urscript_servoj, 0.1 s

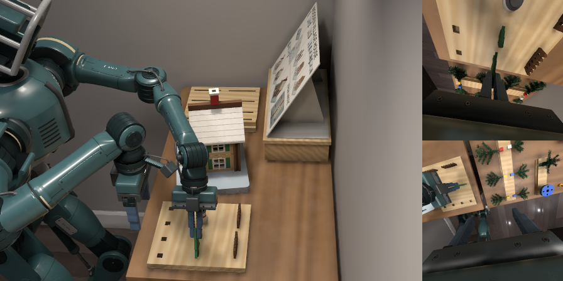R joints 117 62 -93 101 -73 108 -139, 423 -322 329, 0 0 -100, 0 -100 0, 84. L joints 85 -9 -98 54 -79 64 -29, 504 -163 100, 0 -34 -94, 100 1 0, 5. Torso joints 393. Base. Camera 739 -1220 1202, -13 79 -60, 99 12 -6
servoj([2.0354, 1.0843, -1.6230, 1.7575, -1.2822, 1.8796, -2.4282]) # right
rq_move(60) # right
servoj([1.4922, -0.1496, -1.7153, 0.9492, -1.3863, 1.1105, -0.5110]) # left
rq_move(243) # left
set_torso([0.393])
set_base([0.000, 0.000, 0.0000])

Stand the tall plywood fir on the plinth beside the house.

servoj([1.5057, -0.1437, -1.7090, 0.9619, -1.3822, 1.1196, -0.5034]) # left
rq_move(255) # left
